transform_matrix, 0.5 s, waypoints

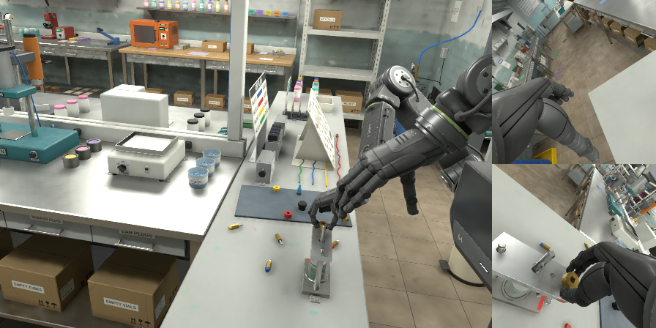R 450 -134 145, -1 0 -100, 93 -35 -1, 24, tips 13 21 104, 20 57 106, 5 58 105, -8 35 47, -18 35 43. L 485 301 455, 0 0 -100, -100 0 0, 81, tips 13 10 103, 18 -89 104, 3 -90 105, -11 -90 102, -24 -88 86. Base. Camera 665 771 719, 0 -91 -41, -100 -3 5
right matrix: 0.354 0.935 -0.015 0.450 0.935 -0.354 -0.004 -0.134 -0.009 -0.012 -1.000 0.145; gripper: 0.024; thumb: 0.013 0.021 0.104; index: 0.020 0.057 0.106; middle: 0.005 0.058 0.105; ring: -0.008 0.035 0.047; little: -0.018 0.035 0.043
left matrix: 0.000 -1.000 -0.002 0.485 -1.000 0.000 -0.002 0.301 0.002 0.002 -1.000 0.455; gripper: 0.081; thumb: 0.013 0.010 0.103; index: 0.018 -0.089 0.104; middle: 0.003 -0.090 0.105; ring: -0.011 -0.090 0.102; little: -0.024 -0.088 0.086
base: 0.000 0.000 0.000

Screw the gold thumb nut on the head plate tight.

right matrix: -0.739 0.674 -0.003 0.450 0.674 0.739 -0.004 -0.136 -0.001 -0.005 -1.000 0.144; gripper: 0.028; thumb: 0.013 0.020 0.104; index: 0.020 0.060 0.106; middle: 0.005 0.059 0.105; ring: -0.008 0.034 0.052; little: -0.018 0.034 0.047
left matrix: 0.000 -1.000 -0.002 0.486 -1.000 0.000 0.000 0.299 0.000 0.002 -1.000 0.455
